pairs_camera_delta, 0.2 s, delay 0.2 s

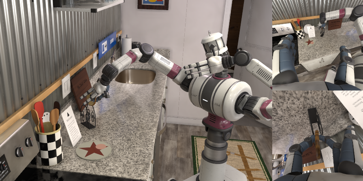R -251 57 1837, -44 70 56, -76 3 -65, 5, tips 0 -13 144, 23 84 143, 0 9 146, -23 87 141. L 271 -101 1430, -85 17 49, 45 -23 86, 126, tips 0 76 145, 23 -74 147, 0 -74 147, -23 -74 147. Camera 1819, 3 -94 -35

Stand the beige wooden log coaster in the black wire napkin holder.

R: position x=-6 y=+75 z=+26 rotation rx=+0.0 ry=-0.4 rz=-0.2 grip=-5 thumb thumb_x=+0 thumb_y=+19 thumb_z=-9 index index_x=+0 index_y=+5 index_z=-3 middle middle_x=+0 middle_y=-29 middle_z=-17 ring ring_x=+0 ring_y=+4 ring_z=-3 | L: position x=+0 y=+0 z=+0
